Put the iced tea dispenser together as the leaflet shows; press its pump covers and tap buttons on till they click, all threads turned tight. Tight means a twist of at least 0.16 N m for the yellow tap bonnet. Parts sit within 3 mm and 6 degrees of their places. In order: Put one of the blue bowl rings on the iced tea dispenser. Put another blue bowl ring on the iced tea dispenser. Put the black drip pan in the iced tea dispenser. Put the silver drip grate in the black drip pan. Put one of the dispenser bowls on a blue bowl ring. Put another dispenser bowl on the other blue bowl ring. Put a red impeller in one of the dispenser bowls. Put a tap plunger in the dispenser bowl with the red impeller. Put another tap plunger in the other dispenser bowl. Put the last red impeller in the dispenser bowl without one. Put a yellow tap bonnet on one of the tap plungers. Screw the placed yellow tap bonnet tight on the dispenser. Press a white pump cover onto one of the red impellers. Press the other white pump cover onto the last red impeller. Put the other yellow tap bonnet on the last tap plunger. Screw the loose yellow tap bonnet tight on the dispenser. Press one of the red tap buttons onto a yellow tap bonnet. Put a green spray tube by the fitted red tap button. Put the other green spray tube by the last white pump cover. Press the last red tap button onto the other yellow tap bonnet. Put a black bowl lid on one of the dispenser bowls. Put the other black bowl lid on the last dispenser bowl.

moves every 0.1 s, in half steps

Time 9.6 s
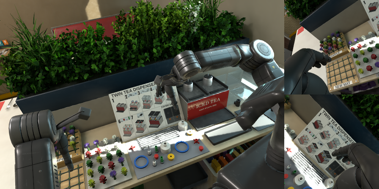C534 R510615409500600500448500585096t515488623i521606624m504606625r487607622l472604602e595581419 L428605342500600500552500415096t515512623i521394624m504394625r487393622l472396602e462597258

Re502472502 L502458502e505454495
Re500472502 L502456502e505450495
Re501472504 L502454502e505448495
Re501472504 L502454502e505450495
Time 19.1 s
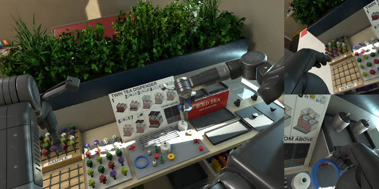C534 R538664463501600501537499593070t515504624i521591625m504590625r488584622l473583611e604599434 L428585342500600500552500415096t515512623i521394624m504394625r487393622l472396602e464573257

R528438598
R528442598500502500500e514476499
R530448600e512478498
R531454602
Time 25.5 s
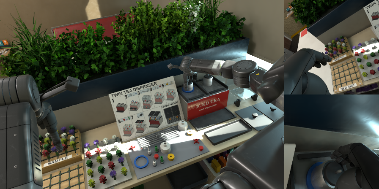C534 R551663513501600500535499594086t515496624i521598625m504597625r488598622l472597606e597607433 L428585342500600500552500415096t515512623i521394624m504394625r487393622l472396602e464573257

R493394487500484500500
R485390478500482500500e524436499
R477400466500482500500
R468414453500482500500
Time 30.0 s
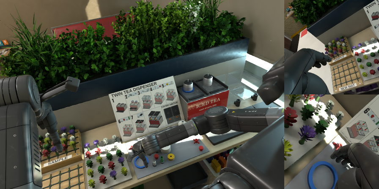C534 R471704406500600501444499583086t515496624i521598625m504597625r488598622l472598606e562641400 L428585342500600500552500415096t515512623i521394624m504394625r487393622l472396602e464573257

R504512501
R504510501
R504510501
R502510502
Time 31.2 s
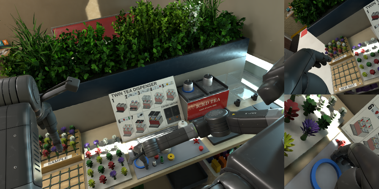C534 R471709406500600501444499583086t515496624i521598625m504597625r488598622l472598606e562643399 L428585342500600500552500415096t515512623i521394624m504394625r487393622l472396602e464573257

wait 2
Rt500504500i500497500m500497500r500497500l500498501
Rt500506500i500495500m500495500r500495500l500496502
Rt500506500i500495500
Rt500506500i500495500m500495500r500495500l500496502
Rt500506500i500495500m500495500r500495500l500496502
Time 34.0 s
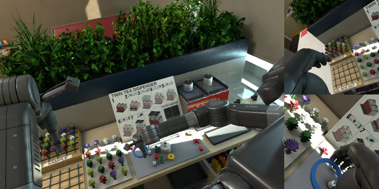C534 R473686409500600501452499588069t515506624i521590625m504590625r488584622l474582611e563634406 L428585342500600500552500415096t515512623i521394624m504394625r487393622l472396602e464573257

R546406544498516500500e524440550
R559420557498516500500e536444556
R565430566500516500500e546446556
R572444573500518498500e552450553
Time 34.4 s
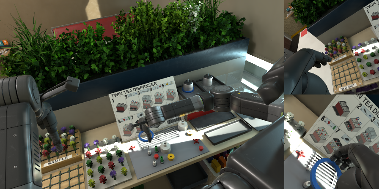C534 R484670419499600500462499593069t515506624i521590625m504590625r488584622l474583611e571623417 L428585342500600500552500415096t515512623i521394624m504394625r487393622l472396602e464573257

R575454577500518498500e557458550
R577462576500516500500e560472545
R577466578500516500500
R577470580500516500500
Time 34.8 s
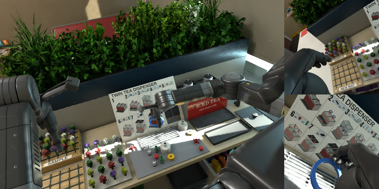C534 R498662434499600501474499596069t515506624i521590625m504590625r488584622l473583611e584617427 L428585342500600500552500415096t515512623i521394624m504394625r487393622l472396602e464573257

R580474582500518500500
R579476580500518500500
R579476580500516500500e562486524
R580478582500516498500e566480521
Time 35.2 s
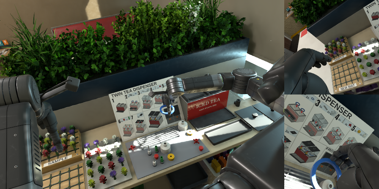C534 R514657450499600500485499599069t515506624i521590625m504590625r488584622l473583611e597615432 L428585342500600500552500415096t515512623i521394624m504394625r487393622l472396602e464573257

R580478582500516498500
R580480582500516500500
R580480582500518500500
R580482582500518500500
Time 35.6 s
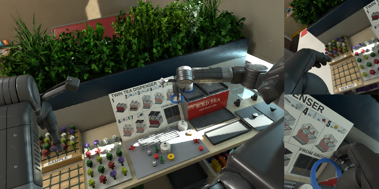C534 R530654467500600500497500600069t515506624i521590625m504590625r488584622l473583611e610613435 L428585342500600500552500415096t515512623i521394624m504394625r487393622l472396602e464573257

R580484582500516500500e550490506
R580484582500516500500e548492505
R582484581500518500500e543500501
R582484581500518500500e541502500
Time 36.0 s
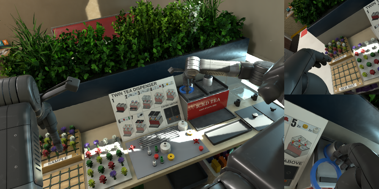C534 R545651483500600500508500600069t515506624i521590625m504590625r488584622l473583611e619612436 L428585342500600500552500415096t515512623i521394624m504394625r487393622l472396602e464573257

R582484581502516500500e533490501
R580488582502516500500
R580486582500518500500
R582488583500518500500
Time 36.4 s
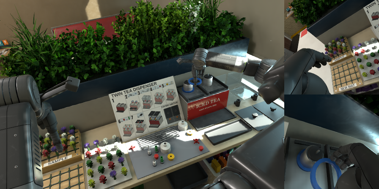C534 R561648499500600500520500598069t515506624i521590625m504590625r488584622l473583611e625610436 L428585342500600500552500415096t515512623i521394624m504394625r487393622l472396602e464573257

R582490581502516500500
R579494580502516500500
R577496580500516502500
R570502572500516500500
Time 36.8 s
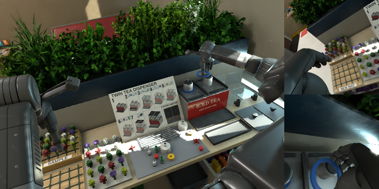C534 R577647516500600499531501595069t515506624i521590625m504590625r488584622l473584611e625609436 L428585342500600500552500415096t515512623i521394624m504394625r487393622l472396602e464573257

R559508561502514500500
R541520543502510500500
R528530525502506500500
R515536511
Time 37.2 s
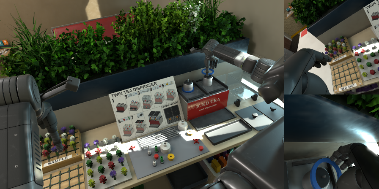C534 R586651525500600500538500593069t515506624i521590625m504590625r488584622l473584611e621610436 L428585343500600500552500415096t515512623i521394624m504394625r487393622l472396602e464573257

R505532503
R500518500e500502500
R502506498
hold
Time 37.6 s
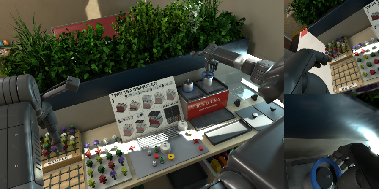C534 R586656526500600500538500592069t515506624i521590625m504590625r488584622l473584611e621611436 L428585343500600500552500415096t515512623i521394624m504394625r487393622l472396602e464573257

hold
hold
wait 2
R502500498
hold
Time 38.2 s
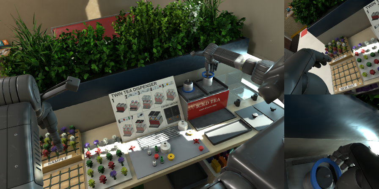C534 R586656526500600500538500592069t515506624i521590625m504590625r488584622l473584611e621611436 L428585343500600500552500415096t515512623i521394624m504394625r487393622l472396602e464573257

hold
hold
R502506498
R502516498500502498500
R502522498
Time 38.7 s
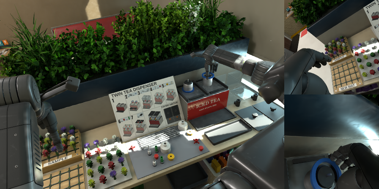C534 R586658525501600500539500592069t515506624i521590625m504590625r488584622l473585611e621612436 L428585342500600500552500415096t515512623i521394624m504394625r487393622l472396602e464573257

R500522498500500498500
R500524498
R502528498
R504538499
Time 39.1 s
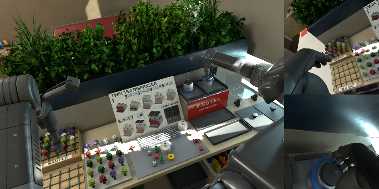C534 R586663525501600500539500592069t515506624i521590625m504590625r488584622l473585611e620614436 L428585342500600500552500415096t515512623i521394624m504394625r487393622l472396602e464573257

R502546500
R502544500
R502536500
R502520500
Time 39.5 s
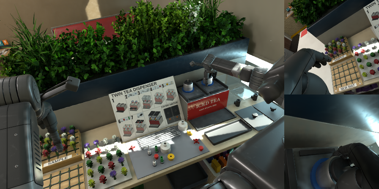C534 R586672525501600500539500592069t515506624i521590625m504590625r488584622l473585611e619619436 L428585343500600500552500415096t515512623i521394624m504394625r487393622l472396602e464573257

hold
hold
Rt501517499i500490500m500495499l500500499
Rt500506500i500497500m500498500
Rt500499500i500501500m500501500
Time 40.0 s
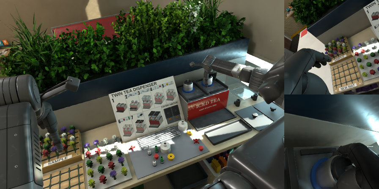C534 R586672525501600500539500592070t515505624i521591625m504590625r488584622l474582611e619619436 L428585342500600500552500415096t515512623i521394624m504394625r487393622l472396602e464573257

Ri500501500m500501500r500502500l499504499
Rt500498500i500502500m500502500r500503500l499506499
Rt500498500i500502500m500503500r500504500l499507498
Rt500494500i500505500m500506500r500507500l499508497
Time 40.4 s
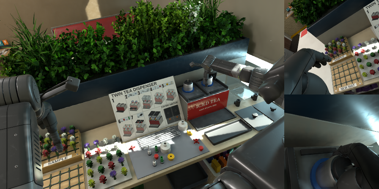C534 R586672525501600500539500592074t515503624i521593625m504592625r488587622l473586610e619619436 L428585342500600500552500415096t515512623i521394624m504394625r487393622l472396602e464573257

Rt500492500i500506500m500509500r500511500l499510497
Rt500494500i500504500m501508500l500509497
Rm500503500l500507498
Rm500499500r500502500
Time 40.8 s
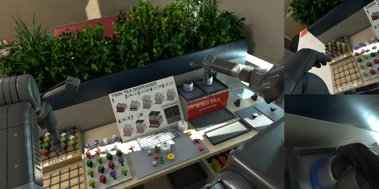C534 R586672525501600500539500592089t515495624i522598625m504600625r488598622l472597606e619619436 L428585342500600500552500415096t515512623i521394624m504394625r487393622l472396602e464573257

Rm500497500
hold
Rt500501500
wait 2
R502482498
R502464498
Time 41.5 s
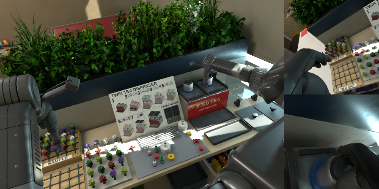C534 R586672525501600500539500592087t515496624i522598625m504598625r488598622l473596606e619619436 L428585343500600500552500415096t515512623i521394624m504394625r487393622l472396602e464573257

R504442499
R504434499
R502428500
R502432498
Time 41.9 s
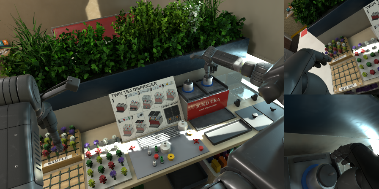C534 R586658525501600500539500592087t515496624i522598625m504598625r488598622l473596606e620614436 L428585342500600500552500415096t515512623i521394624m504394625r487393622l472396602e464573257

R502444500
R502460500
R502478498
hold
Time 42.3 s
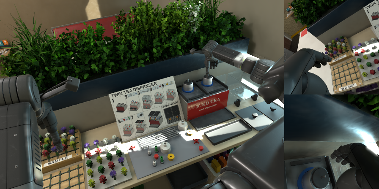C534 R586651525501600500538500592087t515496624i522598625m504598625r488598622l473596606e620610436 L428585342500600500552500415096t515512623i521394624m504394625r487393622l472396602e464573257

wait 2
Rt500499500
Rt500498500i500502500m500501500r500492500l500501500
Rt500495500i501505500m501504501r500465492l502482504
Rt500494499i502506499m502507500r501446469l505452493
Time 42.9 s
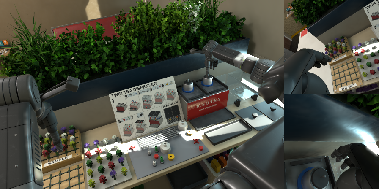C534 R586651525501600500539500592094t515492624i522603625m505600626r488575618l474586609e620610436 L428585342500600500552500415096t515512623i521394624m504394625r487393622l472396602e464573257

Rt500494499i502505499m502507500r502453453l507443467
Rr502477455l504464453
R502498500r500495474l501489463
Rr501500490l500501485
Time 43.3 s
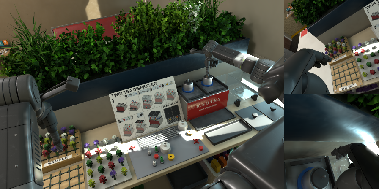C534 R586651525501600500539500592096t515488623i524606624m506606625r489540568l478538564e620610436 L428585342500600500552500415096t515512623i521394624m504394625r487393622l472396602e464573257

Rr500501497
Rr501500499l501500498
Rr500500499
hold
Rl500500498
hold
Rt500506501i500496501m500498500l500501498
R503490493500498500500t500512501i500490501m500493500l500501499e512492500
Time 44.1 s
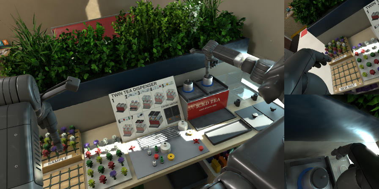C534 R586651525501600500539500592096t515488623i524606624m506606625r490540566l479538560e620610436 L428585342500600500552500415096t515512623i521394624m504394625r487393622l472396602e464573257

R505482487500496500500t500516501i500486501m500488500e525488501
R509478465500492500500t500513500i500488500m500488500
R513484444500488500500t500513500i500488500m500488500
R516496419500484502500t500514500i500488500m500488500
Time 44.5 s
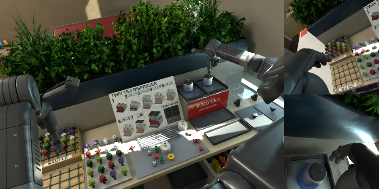C534 R587648519502600500534499594068t515506624i524589625m506592625r490540566l478539559e630609436 L428585343500600500552500415096t515512623i521394624m504394625r487393622l472396602e464573257

R519510402498482502500t500514500i500488500m500488500
R521522394498480500500t500512500i500488500m500488500
R521528392498478500500t500510500i500488500m500488500e598512468
R519536394498476500500t500507500i500490500m500488500e589506466
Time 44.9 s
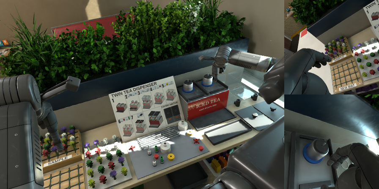C534 R591651500501600501521499598038t515522624i524573625m506576625r490540566l478539559e651612431 L428585342500600500552500415096t515512623i521394624m504394625r487393622l472396602e464573257

R517542394498476500500t500502500i500495500m500495500
R518546396496478501500t500502500i500497500m500495500
R519548400496478501500t500503499i500497499m500498499
R519550402498478500500t499500500i500499500m500499500
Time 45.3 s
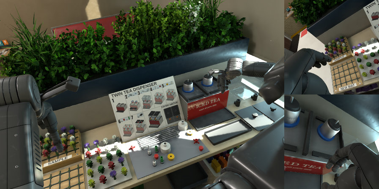C534 R594660479501600500505500600027t515526624i524567625m506569625r490540566l478539559e666614423 L428585342500600500552500415096t515512623i521394624m504394625r487393622l472396602e464573257

R517554405498478500500t500503499i500498499m500498499
R515556405498478502500t501509498i499496499m500495499r500500498l501500498
R516560407498478500500t500501500i500500501m501500500r500501500l501500500
R516562409498478500500t500504500i500498500m500498500r500500499l500500499
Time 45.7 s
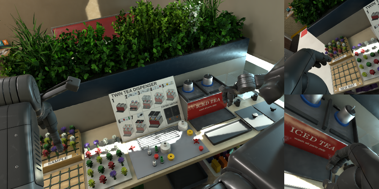C534 R597670462500600500492500600018t516531623i523564624m506566624r490540565l479539559e676615416 L428585342500600500552500415096t515512623i521394624m504394625r487393622l472396602e464573257

R517566413498478500500t499495502i501503501m500502501r500500501l500500501
R516570417498478500500
R515574422500478500500
R511576434500480500500t500498500i500501500
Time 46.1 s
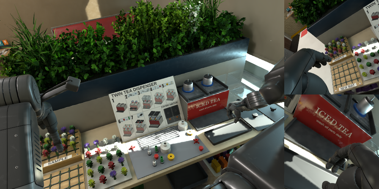C534 R600685443501600500475500597024t515527625i524567626m506567625r490540566l479539559e682616409 L428585342500600500552500415096t515512623i521394624m504394625r487393622l472396602e464573257

R507574452498482502500
R505562474498488502500
R502546491500494500500
R500524500500498500500
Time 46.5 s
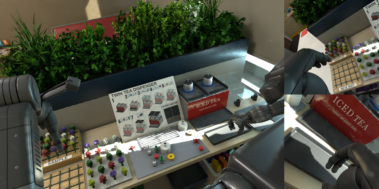C534 R601697436500600500467500594025t515526625i524567625m506567625r490540566l479539559e683619408 L428585342500600500552500415096t515512623i521394624m504394625r487393622l472396602e464573257

R500510500
hold
hold
hold
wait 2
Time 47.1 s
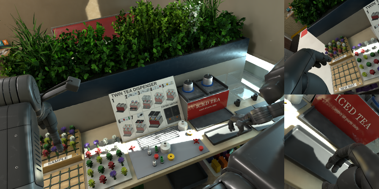C534 R601699436500600500466500594025t515526625i524567625m506567625r490540566l479539559e682619409 L428585342500600500552500415096t515512623i521394624m504394625r487393622l472396602e464573257

R497500505
hold
hold
hold
R500510502
